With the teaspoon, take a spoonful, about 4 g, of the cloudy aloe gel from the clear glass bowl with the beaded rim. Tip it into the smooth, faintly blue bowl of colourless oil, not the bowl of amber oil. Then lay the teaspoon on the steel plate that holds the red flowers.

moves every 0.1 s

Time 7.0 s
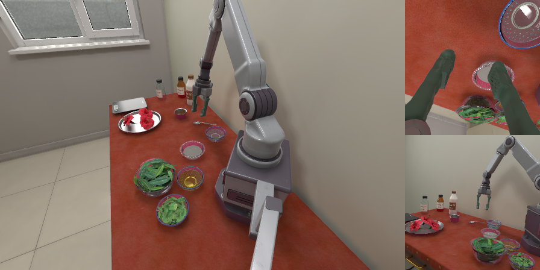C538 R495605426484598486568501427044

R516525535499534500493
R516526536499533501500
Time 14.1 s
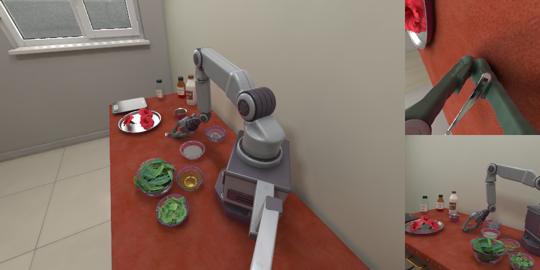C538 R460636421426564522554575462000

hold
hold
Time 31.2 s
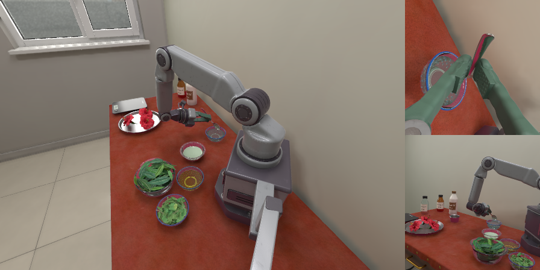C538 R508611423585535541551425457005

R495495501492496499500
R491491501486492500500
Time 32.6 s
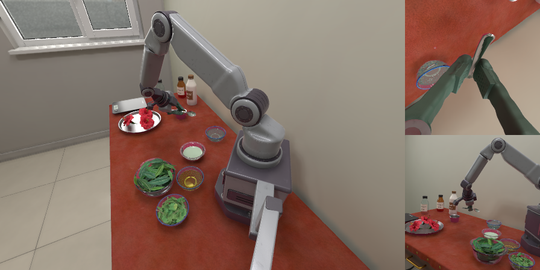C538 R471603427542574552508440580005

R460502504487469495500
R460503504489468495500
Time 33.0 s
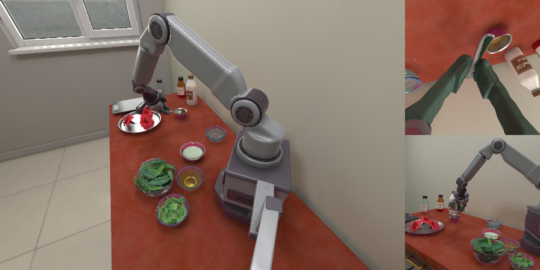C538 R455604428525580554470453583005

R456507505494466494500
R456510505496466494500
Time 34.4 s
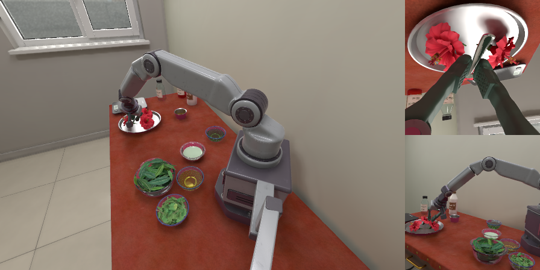C538 R411617432479581554404472505005

R497504503500502501500
R494508506501504503500
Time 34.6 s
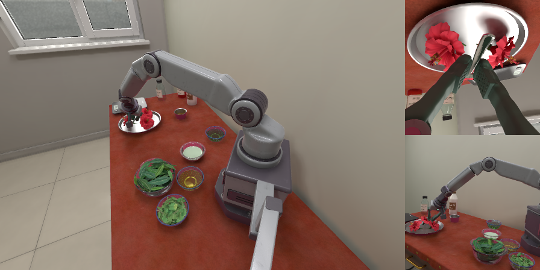C538 R411618433479581554404472506005

R490513510501507505500
R488519511501509505500
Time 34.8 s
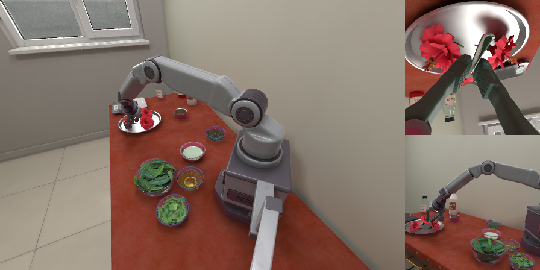C538 R408620435479580556406468510005

R492524509501507504500
R494525505500504503500
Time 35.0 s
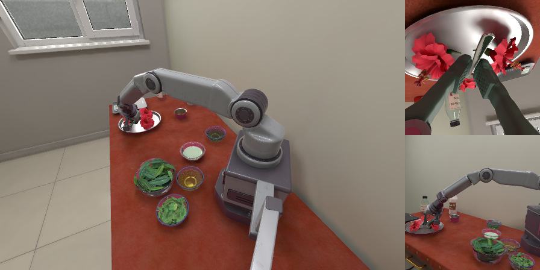C538 R407625437480579558407466516005

R497522503
R499518501
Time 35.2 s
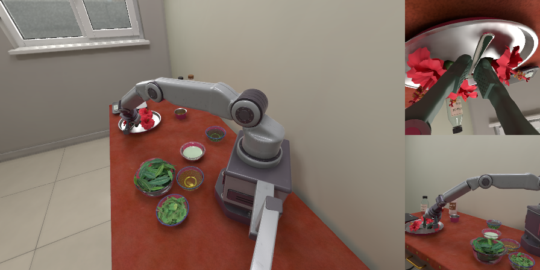C538 R406630438480579558408465517005

R499512500
R499506500
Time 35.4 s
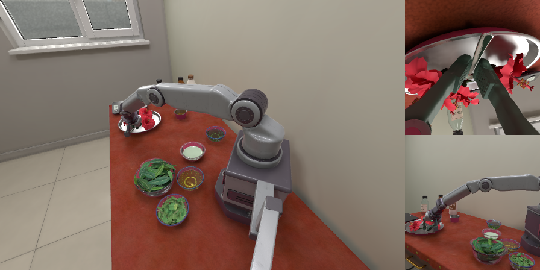C538 R406633438480579558408464517005

R500502500
R500501500
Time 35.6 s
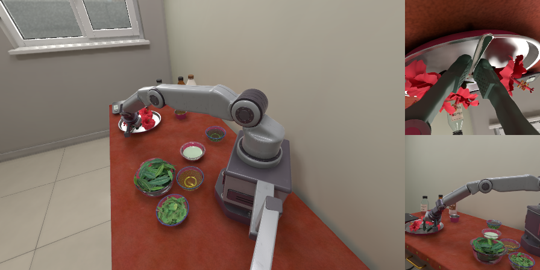C538 R406634438480579558408464517005

hold
hold
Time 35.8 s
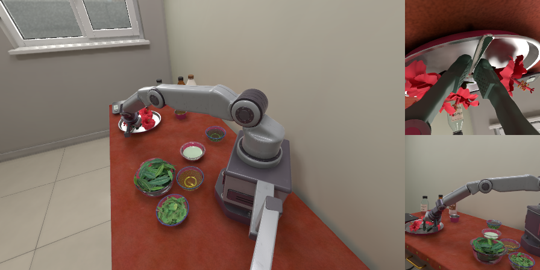C538 R406634438480579558408464517005

R500501500501500500511
hold
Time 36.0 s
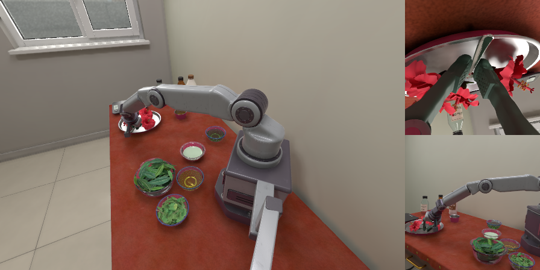C538 R406634438480579558408464517005

R500500500500500500500
hold
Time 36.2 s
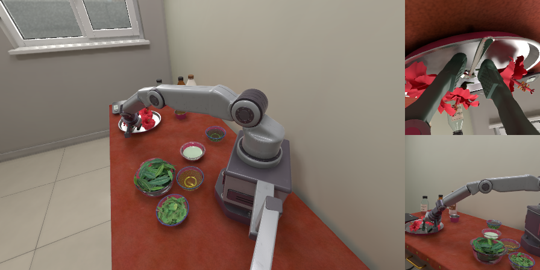C538 R406634438480579558408464517017

hold
R500497500
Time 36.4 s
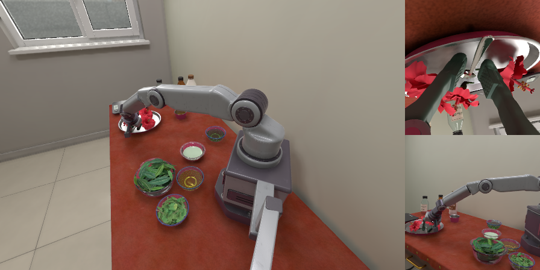C538 R406634438480579558408464517017

R501493499
R503487498499500499500
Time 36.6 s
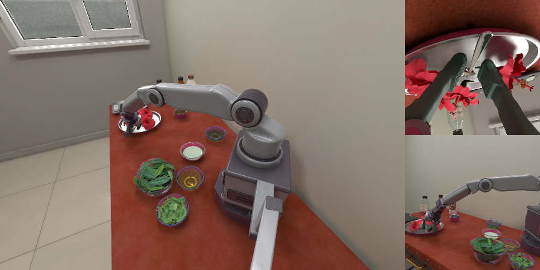C538 R406632438480579558408464517017

R504480497499500498506
R507472495499500498500
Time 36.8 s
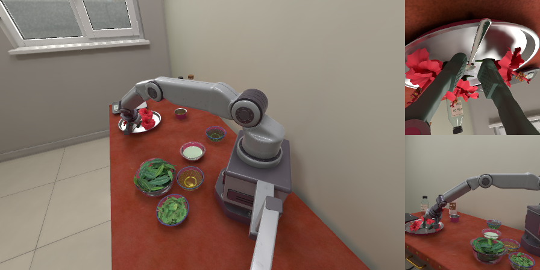C538 R406630437481580557408465517017

R510465493498500497514
R513459491498499497500
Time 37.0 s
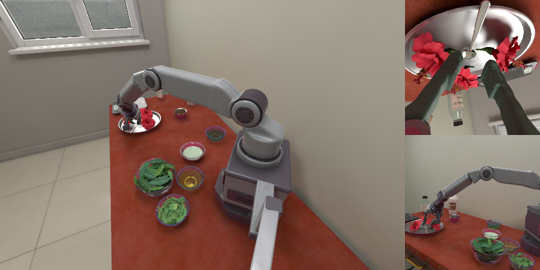C538 R408623436482580557407467517026

R514456489499499497506
R514459490499500497500
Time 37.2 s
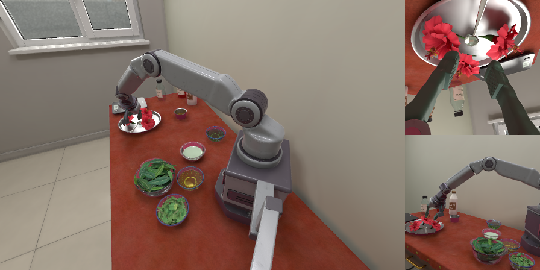C538 R412611433483581556406469517038

R512466491
R509475493499500499500
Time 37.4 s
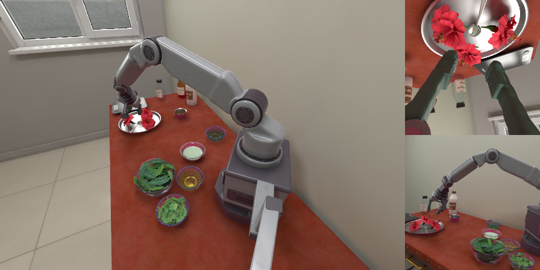C538 R414603431484582555406471517038

R505484496499500499500
R502493499
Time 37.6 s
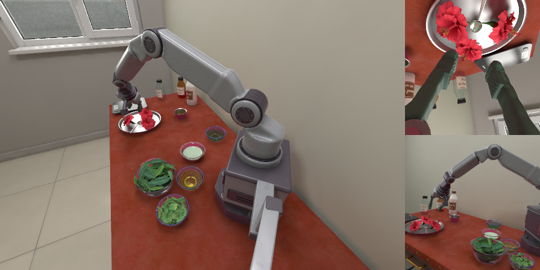C538 R416599430485582555406471517038

R501498500500500499503
R500500500
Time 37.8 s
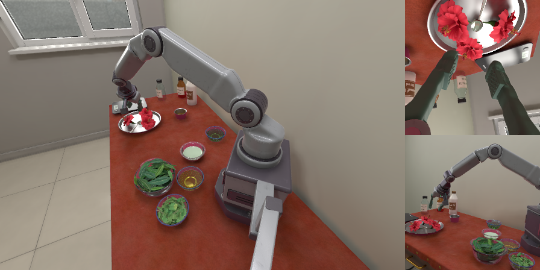C538 R416599430485583555406472517039

hold
hold
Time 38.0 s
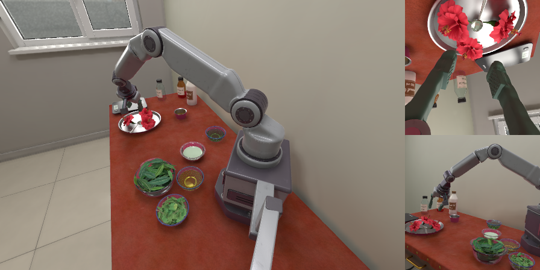C538 R416599430485582555406472517041

hold
hold
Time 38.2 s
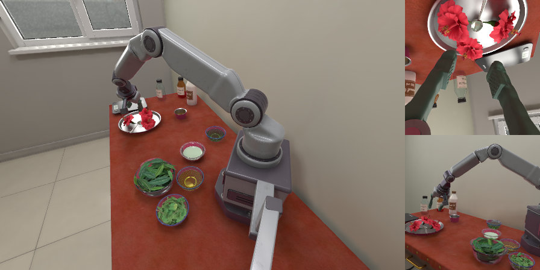C538 R416599430485582555406472517041

hold
hold
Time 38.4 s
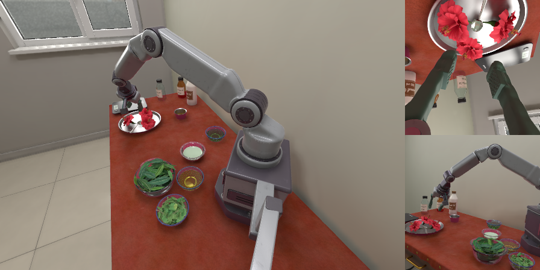C538 R416599430485582555406472517041

hold
hold
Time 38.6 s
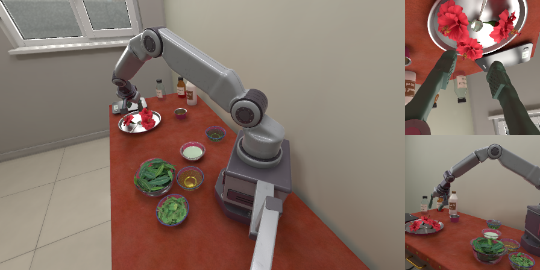C538 R416599430485582555406472517041

hold
hold
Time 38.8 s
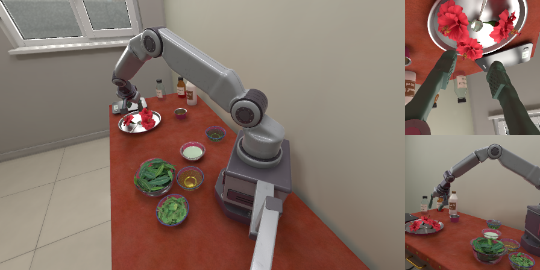C538 R416599430485582555406472517041

hold
hold
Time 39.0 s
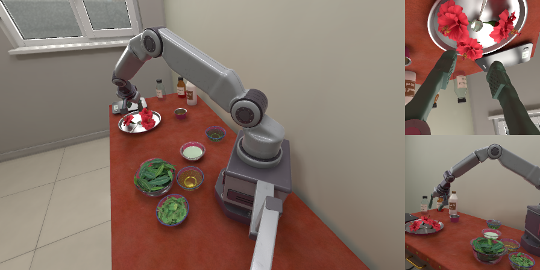C538 R416599430485583555406472517041

hold
hold
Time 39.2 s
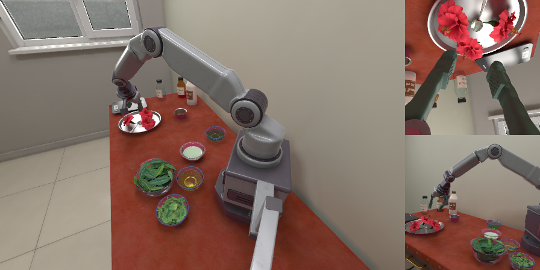C538 R416599430485582555406472517041

done
